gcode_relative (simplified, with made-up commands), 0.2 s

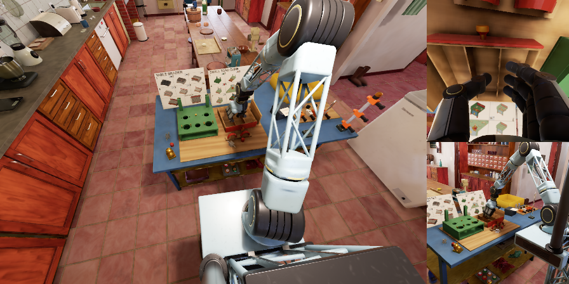R 744 -66 102, 23 2 -97, -13 99 -1, 26, tips 0 -25 176, 30 24 178, 0 23 178, -30 24 178. Base. Camera 12 193 860, 57 -8 -82, -14 -99 0

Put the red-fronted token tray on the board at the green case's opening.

G91 G1 X0.0 Y0.0 Z0.0 A0.0 B0.0 C0.0 S19.7
M100 (thumb) 0.0 4.3 -2.0
M100 (index) 0.0 -0.1 -1.0
M100 (middle) 0.0 -0.8 -1.0
M100 (ring) 0.0 -1.2 -1.0
